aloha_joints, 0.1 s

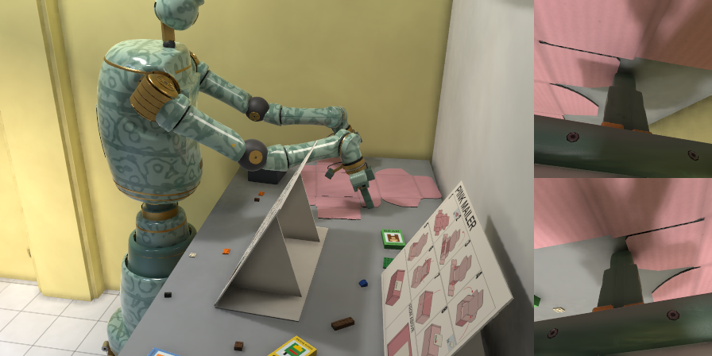R joints 59 -4 -18 47 25 -91 51, 693 -165 815, 39 -12 -91, 15 99 -7, 0. L joints 62 4 -25 43 35 -73 30, 730 189 816, 52 -1 -86, 9 100 4, 0. Torso joints 299. Base. Camera 372 -1536 1495, 0 92 -39, 100 -1 -1
[1.079, 0.065, -0.440, 0.742, 0.610, -1.270, 0.524, 0.00, 1.034, -0.065, -0.316, 0.821, 0.444, -1.592, 0.898, 0.00, 0.299, 0.000, 0.000, 0.000]

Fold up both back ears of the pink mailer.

[1.079, 0.060, -0.438, 0.739, 0.621, -1.271, 0.520, 0.00, 1.004, -0.042, -0.264, 0.893, 0.539, -1.580, 0.822, 0.00, 0.299, 0.000, 0.000, 0.000]
